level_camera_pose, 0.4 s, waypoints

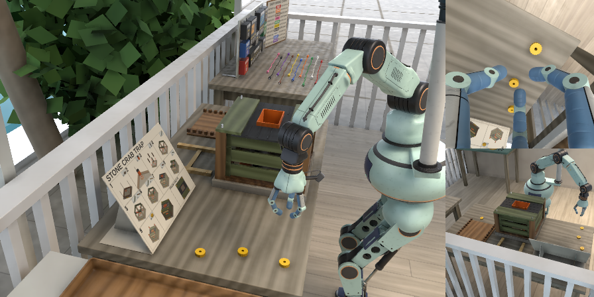R 217 771 1054, 1 100 1, -37 2 -93, 32, tips 0 -28 145, 19 11 144, -19 11 144. Base. Camera 951, 1 47 88, 100 -3 0
R554693513501600501463502407032t500500500i500500500m500500500 B500500500

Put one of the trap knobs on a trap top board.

R555720503500600500518500402046t500497501i508504503m492504503
